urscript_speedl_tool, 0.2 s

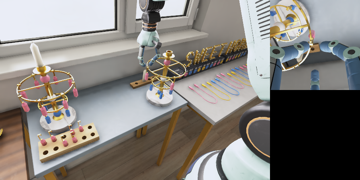R 78 338 640, 4 100 -1, -99 4 16, 49, tips 0 -20 147, 16 9 147, -51 30 147. Base. Camera 574, 4 62 78, 100 -7 0

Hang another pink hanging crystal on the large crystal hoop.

speedl(in_tool([0.163, 0.087, -0.058, 0.04, 0.05, -0.07]), a=5)
rq_move(166)
set_thumb([0.000, 0.000, 0.000])
set_index([0.000, 0.000, 0.000])
set_middle([0.000, 0.000, 0.000])
set_base([0.000, 0.000, 0.00])
